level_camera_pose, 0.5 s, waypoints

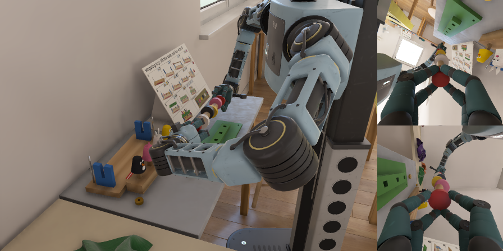R 102 490 1124, -33 -16 -93, 11 -99 13, 28, tips 19 -23 130, 19 21 130, -19 5 130, -19 -3 131. L 5 442 811, 32 16 93, -88 43 22, 1, tips 20 8 128, 19 -10 129, -19 -11 129, -19 12 130. Base. Camera 631, -1 47 88, 100 3 0
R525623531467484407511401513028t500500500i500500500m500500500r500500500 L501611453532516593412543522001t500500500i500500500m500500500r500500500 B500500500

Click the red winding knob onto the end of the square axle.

R525622530467483407511402514013t499533483i510452461m500457456r500544453 L502611455532516593413543522000t498492496i500517491m500518491r500480490
